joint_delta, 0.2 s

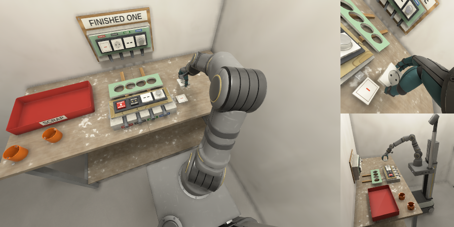R joints 41 16 22 105 17 26 -35, 523 -133 129, 0 0 -100, 100 -1 0, 54, tips 13 7 105, 21 73 106, 6 73 105. Torso joints 530. Base. Camera 7 134 641, 54 -19 -82, -34 -94 0

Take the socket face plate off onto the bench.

R601550524497564490354485t501523497i499489500m500490499
